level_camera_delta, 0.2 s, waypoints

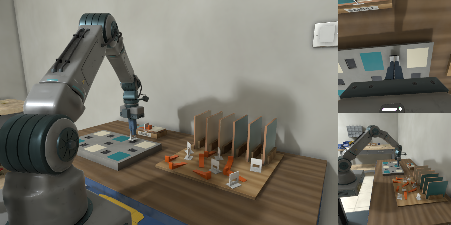R -171 307 1016, 0 100 0, 80 0 -60, 2. Base. Camera 1202, 0 21 98, 100 2 0

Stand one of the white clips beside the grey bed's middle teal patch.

R500502500500500500498 B500500500
